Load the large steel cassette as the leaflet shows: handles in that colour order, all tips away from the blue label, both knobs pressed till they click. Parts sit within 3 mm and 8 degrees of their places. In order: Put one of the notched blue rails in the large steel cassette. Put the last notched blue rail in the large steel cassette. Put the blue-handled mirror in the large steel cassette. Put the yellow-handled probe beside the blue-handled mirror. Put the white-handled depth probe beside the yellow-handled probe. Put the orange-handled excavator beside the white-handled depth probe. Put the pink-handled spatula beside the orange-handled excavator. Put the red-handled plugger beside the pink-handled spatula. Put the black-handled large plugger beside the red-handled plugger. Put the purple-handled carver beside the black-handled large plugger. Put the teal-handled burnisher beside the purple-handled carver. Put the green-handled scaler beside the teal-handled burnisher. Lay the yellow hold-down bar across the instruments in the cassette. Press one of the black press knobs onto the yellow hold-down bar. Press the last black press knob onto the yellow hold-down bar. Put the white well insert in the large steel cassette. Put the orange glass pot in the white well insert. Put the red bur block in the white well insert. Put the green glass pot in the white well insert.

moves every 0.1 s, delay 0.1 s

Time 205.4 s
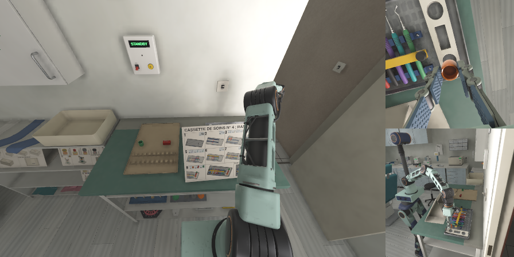C544 R606653404500600500600500503030e554557338

R500509501e500504502
R500503500e500502501
hold
hold
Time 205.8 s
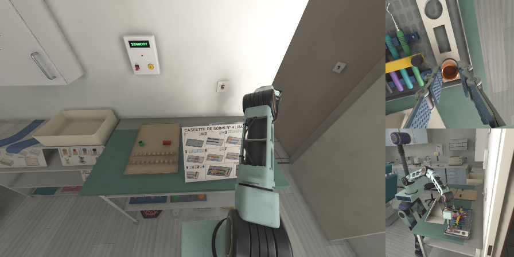C544 R606656404500600500600500503030e554558339

R500500500
R500503500
R500505500500500501500
R501506500
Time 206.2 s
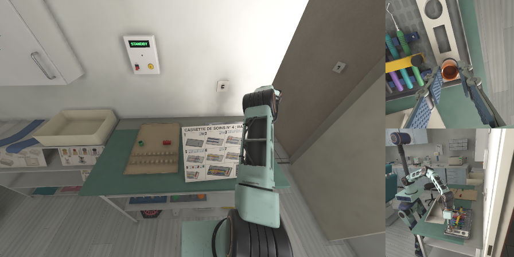C544 R606657404500600500600500503030e554559339

R501505500
R500505500501500500500
R499505500
R499506500
